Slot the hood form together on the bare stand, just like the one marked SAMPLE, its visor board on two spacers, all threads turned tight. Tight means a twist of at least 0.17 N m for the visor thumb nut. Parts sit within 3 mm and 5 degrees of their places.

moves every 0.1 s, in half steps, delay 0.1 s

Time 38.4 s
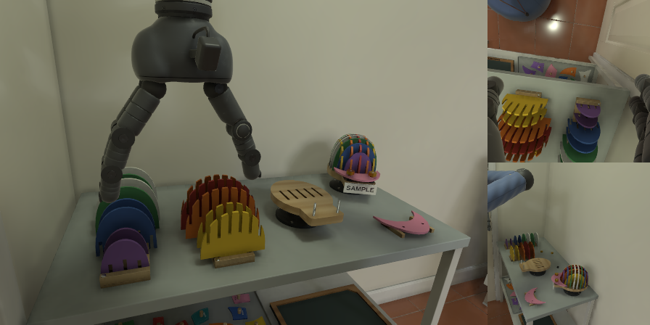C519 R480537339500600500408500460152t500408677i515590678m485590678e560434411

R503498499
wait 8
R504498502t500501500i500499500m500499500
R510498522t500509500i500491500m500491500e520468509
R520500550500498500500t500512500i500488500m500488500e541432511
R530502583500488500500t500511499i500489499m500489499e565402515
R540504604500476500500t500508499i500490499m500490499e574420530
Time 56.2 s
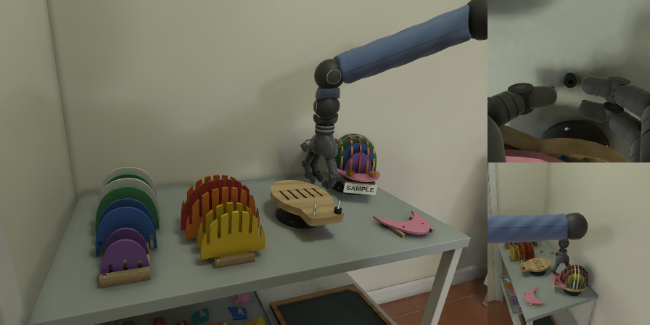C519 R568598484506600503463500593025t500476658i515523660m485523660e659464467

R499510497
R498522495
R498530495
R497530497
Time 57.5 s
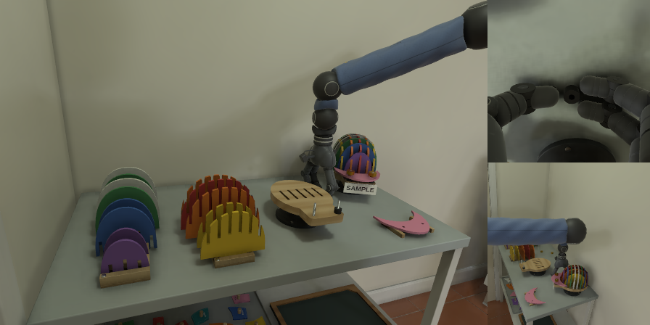C519 R568607484506600503463500593018t500479658i515520660m485520660e657470467

Rt500502500i500495500m500495500
Rt500503500i500495500m500495500
Rt500503500i500495500m500495500
Rt500504500i500495500m500495500
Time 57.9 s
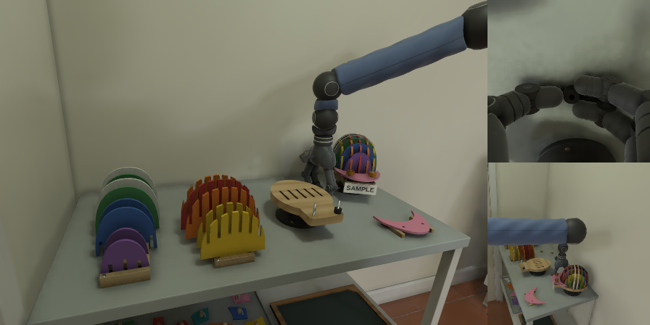C519 R568607484506600503463500593009t500483659i515514660m485514660e657470467

Rt500499500i500500501m500499500
Rt500501499i500500499m500499499
R499496497t500502498i500499499m500498498e494496499
R499488497
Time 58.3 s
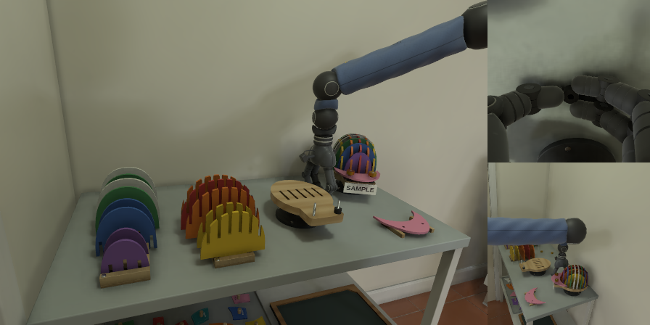C519 R568607484506600503463500593007t500483659i515512660m485512661e657470467

R499476497t500503498i500497499
R499468497t500503499m500498499
R499466497
R499476497
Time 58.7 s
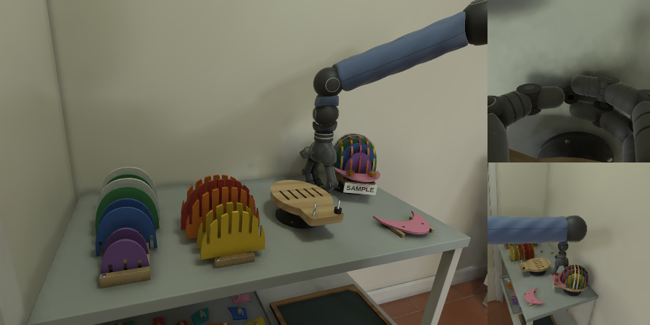C519 R568603484506600503463500593005t500484658i515512660m485512660e658467467

hold
hold
hold
R499470497
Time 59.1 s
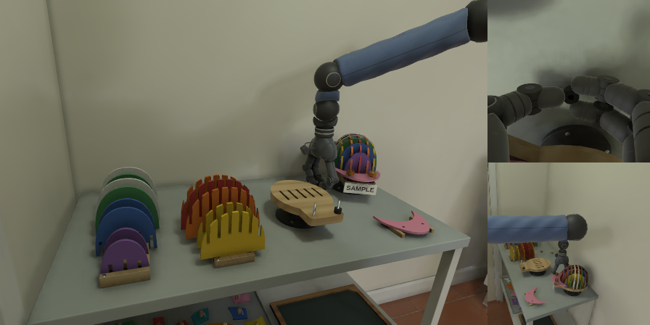C519 R568601484506600503463500593005t500484658i515512660m485512660e658466467

R500442496500498500500
R497420492500486500500e502450494
R496412485499470497500e501438492
R487420468499448497500e498440490
